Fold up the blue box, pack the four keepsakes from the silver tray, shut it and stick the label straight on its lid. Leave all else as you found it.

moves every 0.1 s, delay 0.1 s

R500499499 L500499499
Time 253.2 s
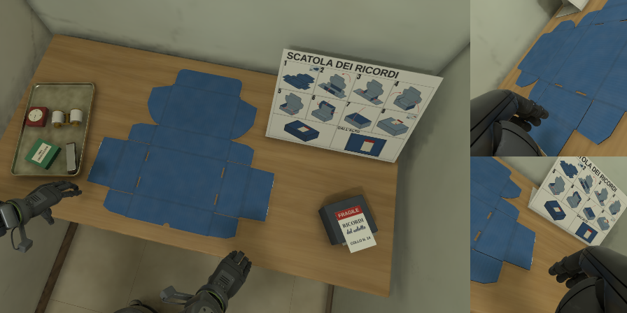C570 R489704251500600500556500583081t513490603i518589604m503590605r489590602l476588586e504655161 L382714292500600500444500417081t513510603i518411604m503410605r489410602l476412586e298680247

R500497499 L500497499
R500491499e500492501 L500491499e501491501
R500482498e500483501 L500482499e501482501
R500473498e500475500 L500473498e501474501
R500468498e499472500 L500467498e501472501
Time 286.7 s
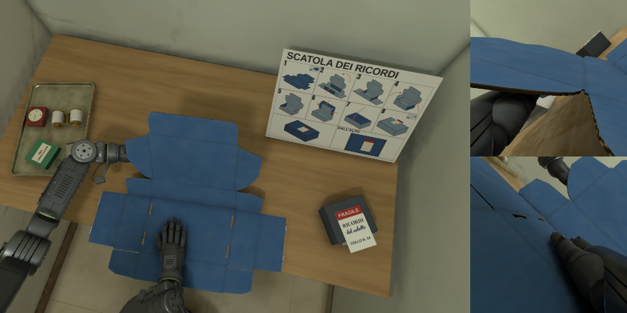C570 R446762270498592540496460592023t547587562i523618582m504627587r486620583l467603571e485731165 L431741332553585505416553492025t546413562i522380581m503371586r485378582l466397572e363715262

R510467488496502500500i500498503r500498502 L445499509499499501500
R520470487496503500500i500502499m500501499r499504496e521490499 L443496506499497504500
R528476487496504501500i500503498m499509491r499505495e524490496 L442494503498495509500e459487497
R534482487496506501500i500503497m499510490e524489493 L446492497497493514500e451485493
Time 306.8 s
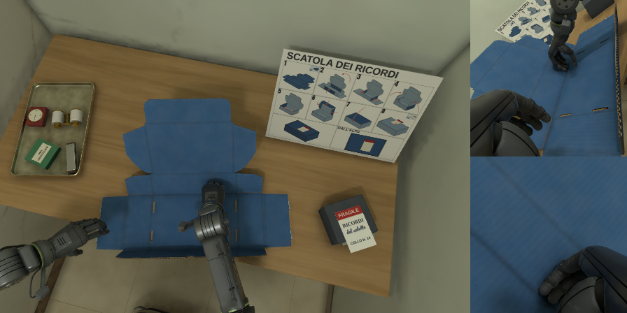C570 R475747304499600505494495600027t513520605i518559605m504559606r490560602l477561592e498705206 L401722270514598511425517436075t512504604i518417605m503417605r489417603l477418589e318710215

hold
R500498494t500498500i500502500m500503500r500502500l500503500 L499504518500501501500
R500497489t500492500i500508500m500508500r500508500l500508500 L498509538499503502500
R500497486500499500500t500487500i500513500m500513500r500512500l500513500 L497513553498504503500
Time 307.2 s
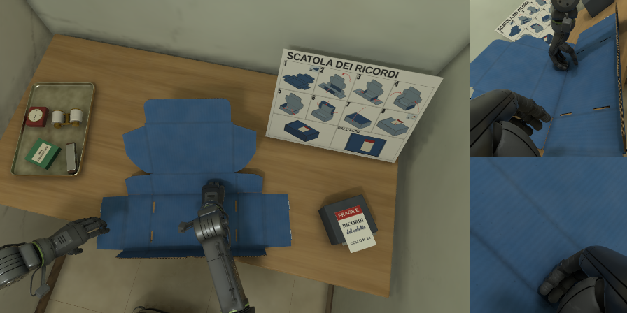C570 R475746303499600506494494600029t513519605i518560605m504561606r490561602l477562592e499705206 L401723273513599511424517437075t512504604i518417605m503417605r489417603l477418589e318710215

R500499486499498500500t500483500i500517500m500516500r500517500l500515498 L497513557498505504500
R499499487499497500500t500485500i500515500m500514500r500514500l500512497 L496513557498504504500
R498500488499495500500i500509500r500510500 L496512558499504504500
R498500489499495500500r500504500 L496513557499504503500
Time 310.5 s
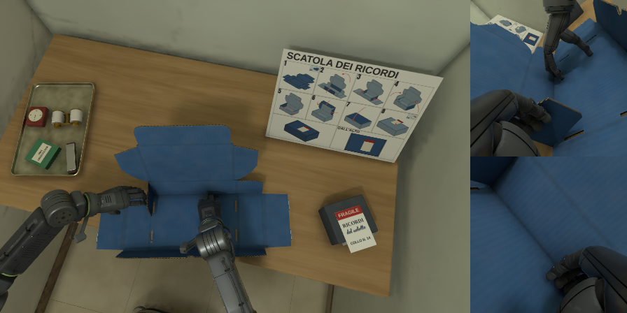C570 R473748291500600501478499597070t512498605i518581605m503580605r490581602l476581589e506707198 L421736295516599506409517463074t512504604i518418605m503418605r489417603l477418589e344712232

L533505498501477500500
L529508501500476500500m500498500
L526508503500476500500
Rt502499499 L523509505500476500500
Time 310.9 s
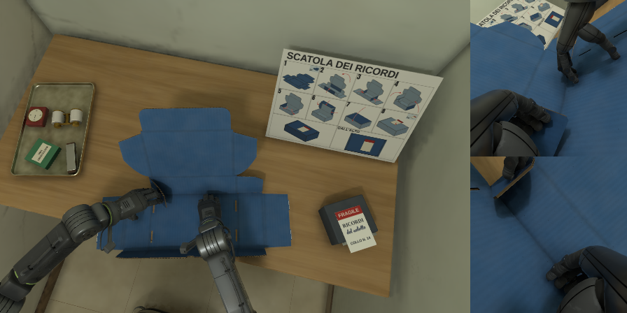C570 R473748291500600502478498597070t512498605i518581605m503581605r490581602l476581589e506707198 L432737294514598510422517440074t512504604i518417605m503418605r489417603l477418589e352717231

L522510506501476500500
L517509506501480500500
Rm500502500 L510506503501487500500
hold
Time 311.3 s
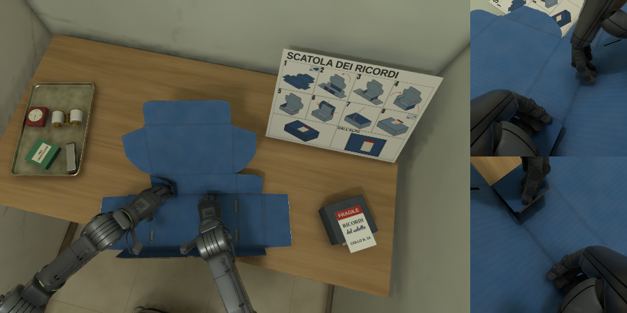C570 R474748291500600502477498597071t513498604i518581605m504581605r490581602l476581589e506708198 L440740297511598514441518421075t512504604i518417605m503417605r489417603l477418589e364720228

Lm501499499
Rt501500501
hold
hold
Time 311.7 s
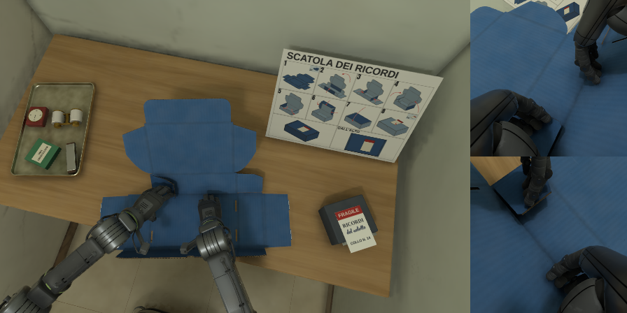C570 R474748291500600502477498597071t513498604i518581605m504581605r490581602l476581589e506707198 L441741297510598515445518418075t512504604i518417605m504417605r489417603l477418589e365721228

Lm500500501
hold
Rt501499500 Lm499501501
L496499499500504501500
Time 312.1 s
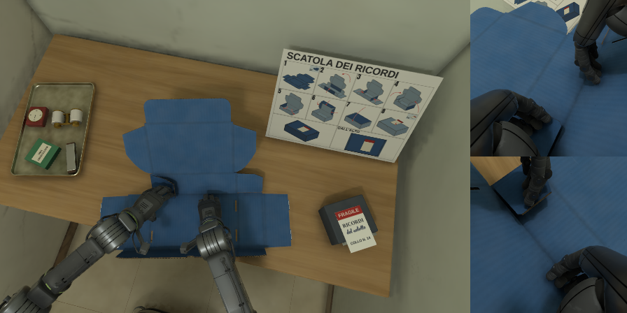C570 R474748291500600501478499597070t513498605i518581605m504581605r490581602l476581589e506707198 L441741297510598515445518418075t512504604i518417605m504417605r489417603l477418589e365721228

L490495496500512501500
L484492495500519500500
L480491494499522500500
L478491495499523500500
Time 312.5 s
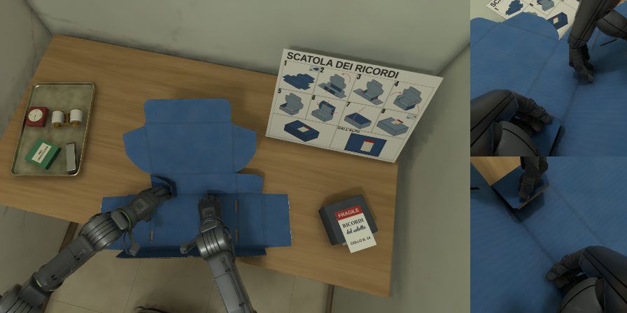C570 R474748291500600501478499597070t513498605i518581605m504581605r490581602l476581589e506707198 L437739296512598514434518427074t512504604i518417605m503417606r489417603l477418589e361720229

L476491496499524500500
L474492498500523500500
Rm499501501 L471493499500523500500
L471495501500521500500
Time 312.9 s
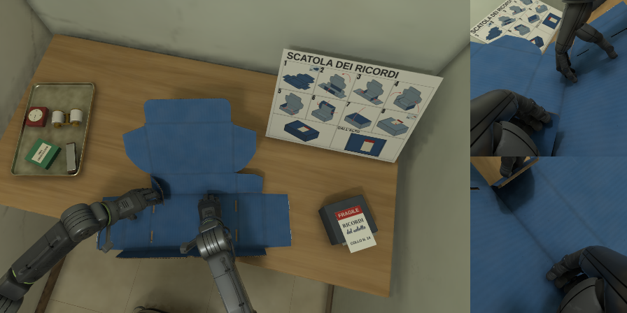C570 R474748291500600501478499597071t513498605i518581605m504581605r490581602l476581589e506707198 L429737294514598510417517448074t512504604i518417605m503417606r489417603l477418589e350716231

L473497503499518499500
L476499504499514500500
L478501505499511500500
L479502505
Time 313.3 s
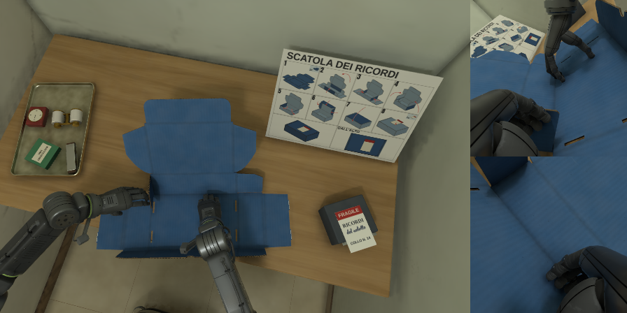C570 R473748291500600502477498597071t512498605i518581605m503581606r490581602l476581589e506707198 L420736295516598506408518466074t512504604i518417605m503417606r489417603l477418589e343712233

Rt502499499m500502500 L479504506
L479505499500499501500
L478505489500496501500
L477504475500494501500
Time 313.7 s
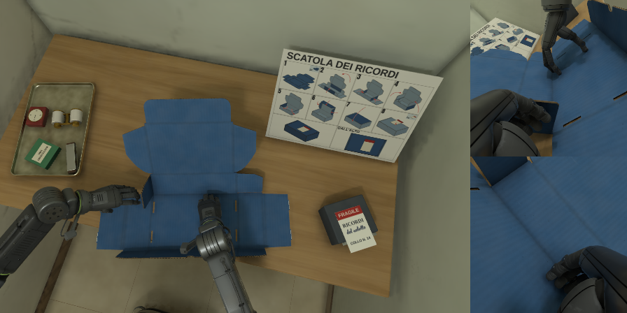C570 R473748291500600502477498597071t513497604i518581605m503581605r490581602l476581589e506707198 L413737296516599506407517469074t512504604i518417605m503417606r489417603l477418589e339710232

L475503463500492501500
Rt501500501 L475503455499491501500
L475503450499491500500
Rm500502501 L477504449499490500500
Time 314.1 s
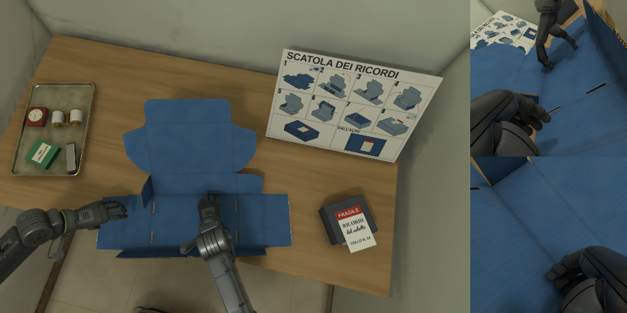C570 R473748291500600502477498597071t512498604i518581605m503581605r490581602l476581589e506708198 L404738284515599507410516460074t512504604i518417605m503417606r489417603l477418589e327712223

L480504448499489501500
L487505447498486502500e475500461
Rt502499500 L494505446497482503500e486508461
L502505448497479503500
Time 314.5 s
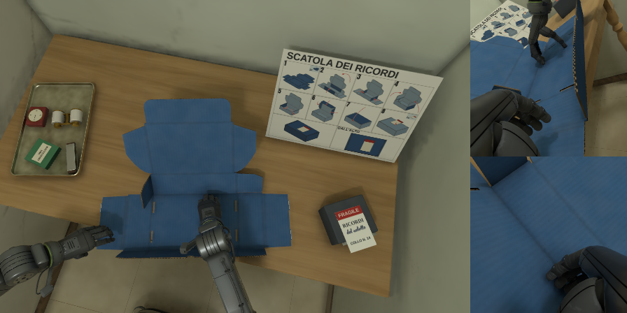C570 R473748291500600502478498597071t512498605i518581605m503581605r490581602l476581589e506707198 L398740266513599508416515447074t512504604i518417605m503417606r489417603l477418589e314710209

L508505451498477503500
L515506459498477502500
Rm500502500 L523506468499478501500
L530507479500479500500
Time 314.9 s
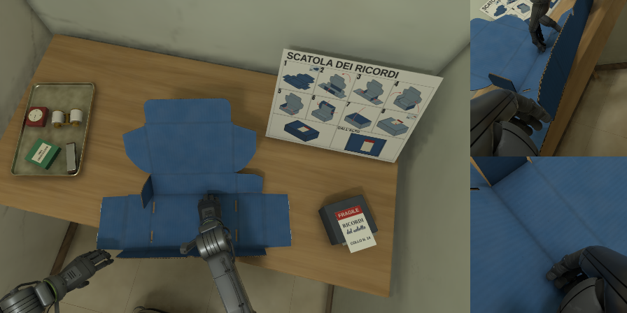C570 R473748291500600502478498597071t512498605i518581605m503581606r490581602l476581589e506707198 L400742250508599508433511427074t512504604i518417605m503417606r489417603l477418589e316718196

L533506488501481500500
L526505502501488499500
L513502519502498498500
L504499533503506498500
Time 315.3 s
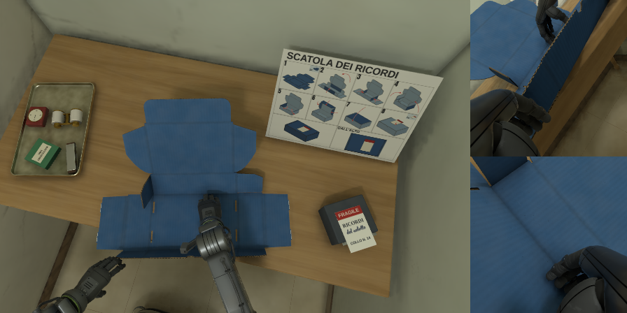C570 R474748291500600502478498597071t513498605i518581605m504581605r490581602l476581589e506707198 L410744247506599511449512415074t512504604i518417605m503417606r489417603l477418589e331730190

L503496540503511498500
L510493540502512499500
L519491537501512499500m501499499
L528491530500512500500
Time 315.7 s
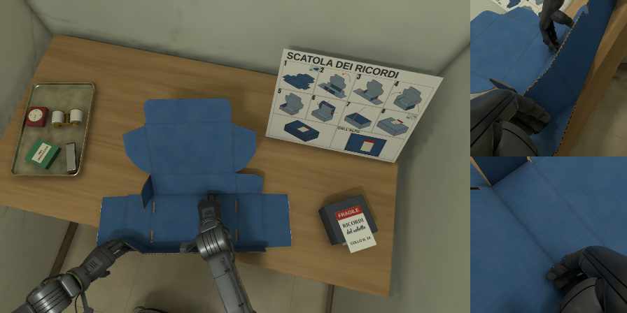C570 R473748291500600502478498597071t513498605i518581605m503581605r490581602l476581589e506707198 L412743260509599512439515422074t512504604i518417605m503418606r489417603l477418589e332727200

L535494522500512500500
L539497513500513500500m500498500
L540501505501516499500i500499500
L536503497501519499500m499500500
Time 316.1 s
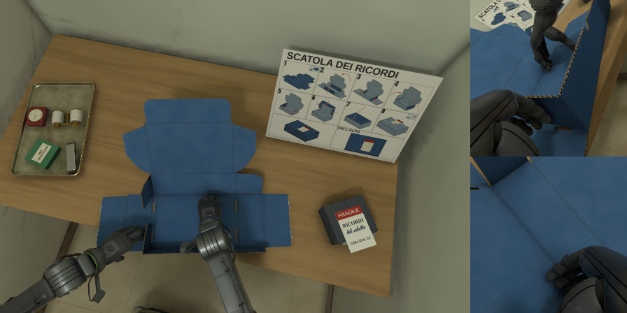C570 R473748291500600502478498597071t513498605i518581605m503581605r490581602l476581589e506707198 L424741268511599510428515432074t512504604i517419606m504417605r489417603l477418589e340726212

L531505492500521499500i500498499m500501500
L522504492500518499500i501498499
L512503494
Li501498500
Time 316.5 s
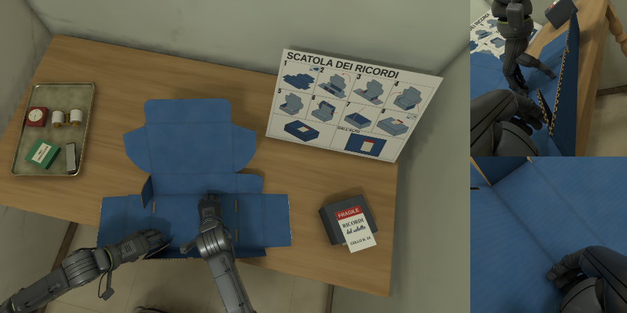C570 R473748291500600502478498597071t513498605i518581605m503581605r490581602l476581589e506707198 L434743266513599508415516450075t512504604i517417605m504417605r489417603l477418589e345725217

L501500499500501500500
Rt502499499
hold
hold
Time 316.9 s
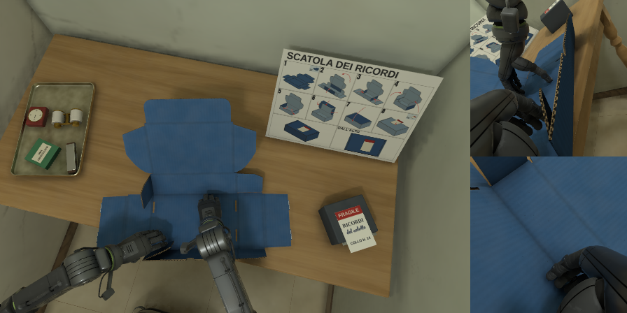C570 R474748291500600502477498597071t513498604i518581605m503581605r490581602l476581589e506707198 L435743266514599508414516452075t512504604i518416605m504417605r489417603l477418589e346725218

hold
hold
Rt502500501 Li500501500
L500500500
L500501500
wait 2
Rt501499500
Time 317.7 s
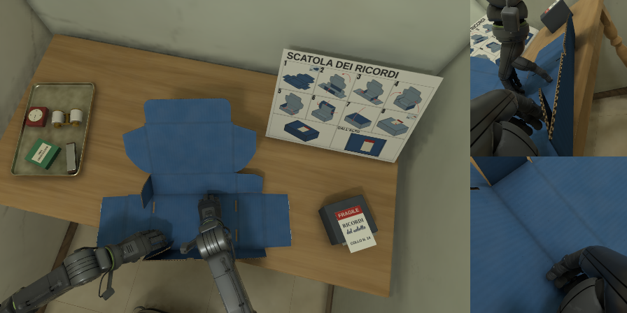C570 R474748291500600502477498597071t513498604i518581605m504581605r490581602l476581589e506707198 L435743266514599508414516452075t512504604i518417605m504417605r489417603l477418589e346725218

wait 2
Li501501501
hold
Rm499502501
hold
Li500501500
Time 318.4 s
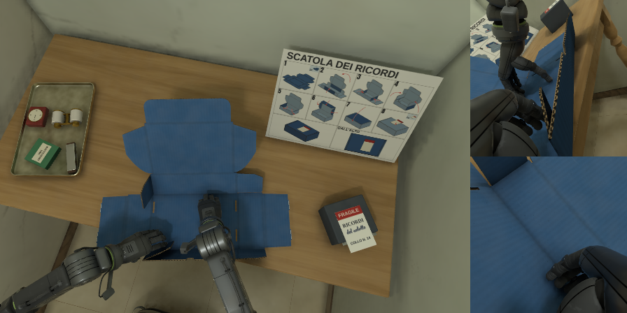C570 R473748291500600502477498597071t513498604i518581605m503581605r490581602l476581589e506707198 L434743266514599508414516452075t512504604i518417606m504417605r489417603l477418589e345725218

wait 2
L499499500500499500500
Rm500502500 L493497503500493500500
L485496506500486500500
L478495507500482500500
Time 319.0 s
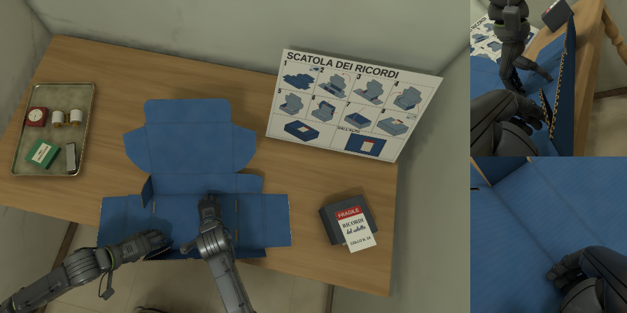C570 R473748291500600502477498597071t513498604i518581605m503581606r490581602l476581589e506707198 L434743266514599508415516450075t512504604i518417606m504417605r489417603l477418589e345725218

L475495505500482500500i499501499
L475496502500486500500
L477497500500489500500i500499499
L479499497500492501500i500498500
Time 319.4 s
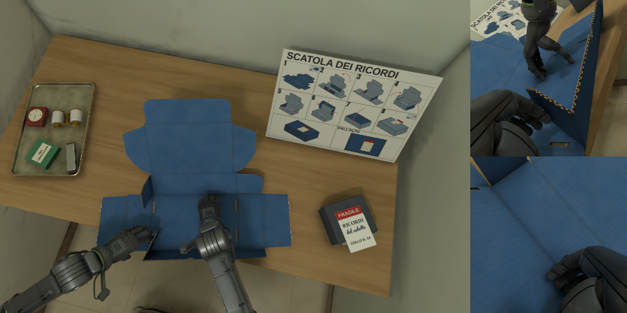C570 R473748291500600502477498597071t513498604i518581605m503581605r490581602l476581589e506707198 L426741268512599511427516434074t512504604i517419605m504417605r489417603l477418589e342726213

L480500496500494501500
L482501493500495501500
L483502492500495500500
L488501494
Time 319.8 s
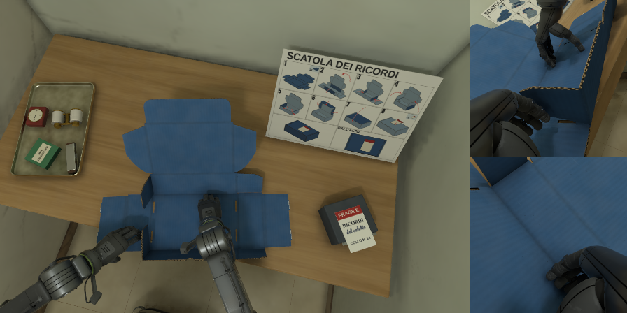C570 R473748291500600502477498597071t513498604i518581605m503581605r490581602l476581589e506707198 L419741267511599512433516428075t512504604i517417605m504417605r489417603l477418589e337726209

hold
hold
hold
L480501497500503500500
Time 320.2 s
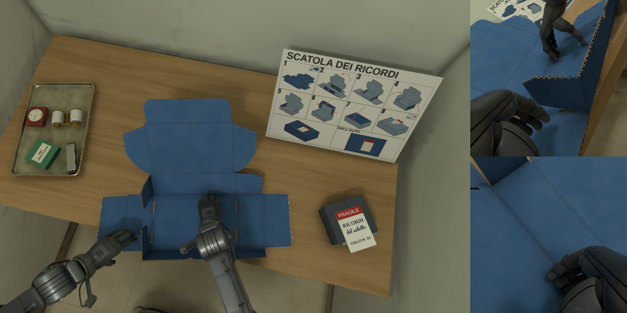C570 R473748291500600502478498597071t513498604i518581605m503581605r490581602l476581589e506707198 L415741265511599512435516426075t512504604i517417605m504417605r489417603l477418589e334726207

L459502494501507499500
L442502491502510499500
L438502490502511498500
L438502490501511498500
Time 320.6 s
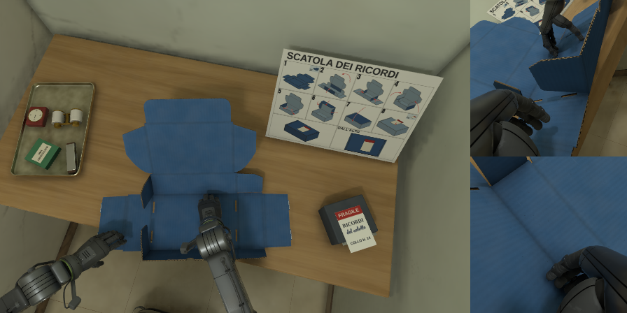C570 R473748291500600502477498597071t513498604i518581605m503581605r490581602l476581589e506707198 L405742264512598512431517430075t512504604i517417605m504417605r489417603l477418589e322720203

L441504492501510498500
L451512494502508497500
L464524497503506496500
L480535499504504495500
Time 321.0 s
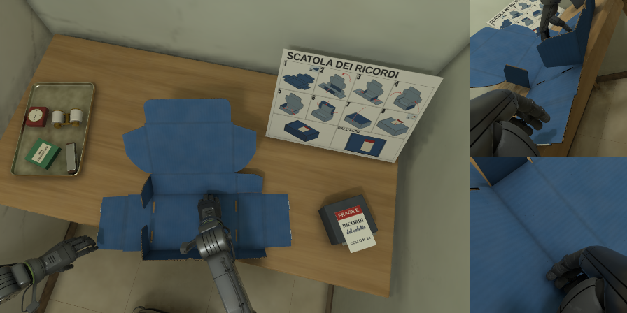C570 R473748291500600502478498597071t512498604i518581605m503581605r490581602l476581589e506707198 L384744261517598513423521440075t512504604i517417605m504417605r489417603l477418589e301700196

L492540501504502495500
L505536503504500496500
Rt502500500 L514526504503500496500
L521511504
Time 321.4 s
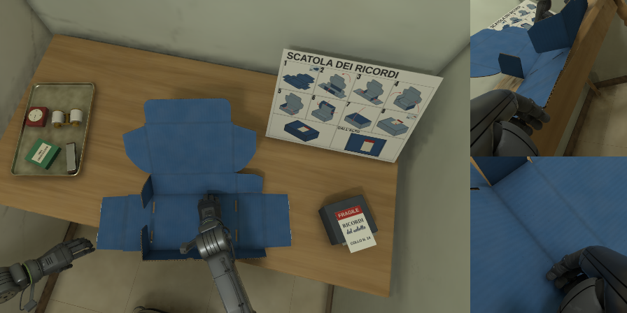C570 R473748291500600502478498597071t512498604i518581605m503581605r490581602l476581589e506707198 L380756261523596517423529444075t512504604i517417605m504417605r489417603l477418589e299698194

L522497505
L516479507502501498500
L510465508503503497500i501499500m501496500
Rt504501501m501499501 L508456510503504497500i501498500e493485512
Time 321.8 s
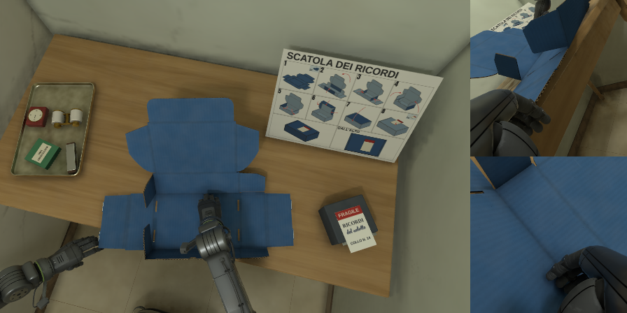C570 R474748291500600502478498597073t511497604i518581605m502583605r490581602l476581589e506707198 L386757263526595518423532444072t512504604i517419606m503420605r489417603l477418589e304705194

Rt504502501m502499501 L510455510503504497500m501495500
Rt504502501m502498501 L514456513503506495500m500496499
Rt502503501i500499500m501500500l500501500 L517458516504509493500m499496499
Rt501509501i500496501m501497500 L522462518504511492500
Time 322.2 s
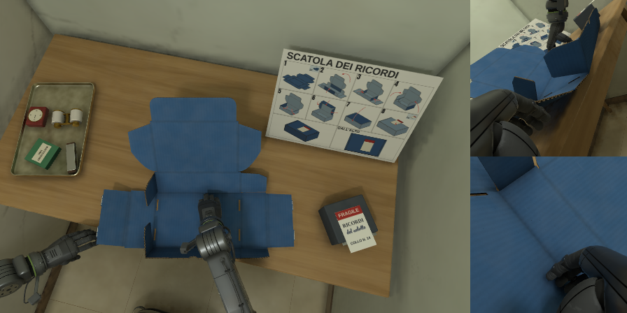C570 R474748291500600502478498597073t512497605i518581605m503584605r490581602l476581589e506707198 L389742267531593521422538449075t512504604i518417605m504417606r489417603l477418589e302700199

Rt501517501i500492501m500495500 L525466520504512492500
Rt501524501i500489501m500493501 L529470521504513491500
Rt502522500 L531474524504515491500
Rt502518500i500495500m500497500 L533479527504517491500
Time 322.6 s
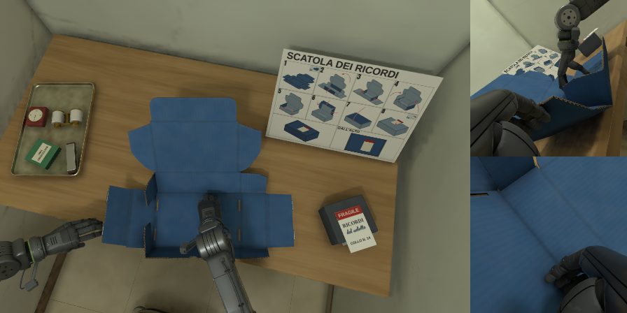C570 R473748291500600501478499597066t511500605i518576606m503580605r490581602l476582589e506707198 L397730274542588520420547462075t512504604i518417606m503416605r489417603l477418589e305700208

Rt501509500i500501500 L535484529503518491500
Rt501504500i500504499 L536488530503518491500
Rt501501500i500505500m500501500 L537491529502518490500m499500500
Rt501499500i500507500m500502500 L535495524502514490500m500502500
